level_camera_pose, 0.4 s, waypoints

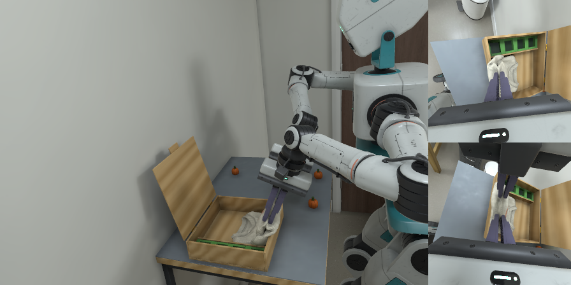R 114 515 821, -48 80 -35, -86 -37 34, 7. L 83 516 744, -35 93 13, -87 -37 33, 6. Base. Camera 609, -5 34 94, 99 14 0
R529629455452580465414463534007 L521629436465593513413463533006 B500500500

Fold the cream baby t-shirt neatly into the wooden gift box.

R527631456449579466415460533007 L519631437462592514415460533007
